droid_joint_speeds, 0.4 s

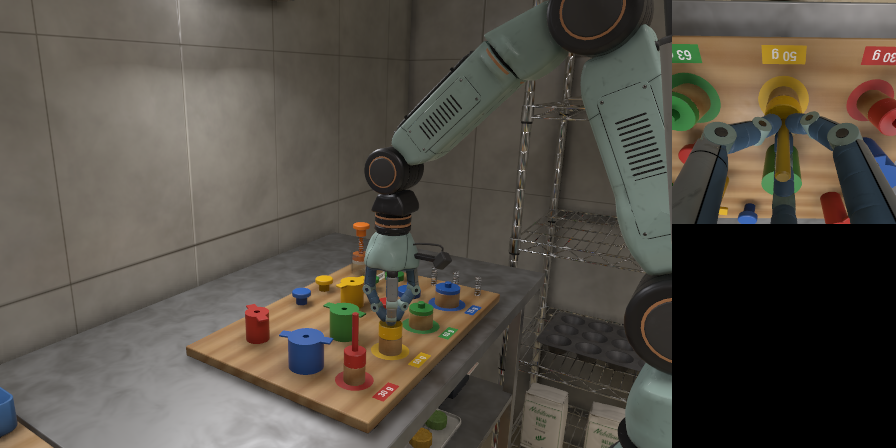R joints -4 5 119 -1 46 -62, 372 23 90, -1 0 -100, 41 91 0, 5, tips 0 -11 146, 10 5 146, -9 5 146. Torso joints 160. Base. Camera -92 721 477, 62 -74 -26, -76 -64 0

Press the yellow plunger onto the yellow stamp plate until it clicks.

[0.00, 0.00, 0.00, 0.00, 0.00, 0.00, 0.87, 0.000, -0.029, 0.008, 0.028, 0.016, 0.009, -0.030, 0.019, 0.009, 0.000, 0.000, 0.000, 0.000]
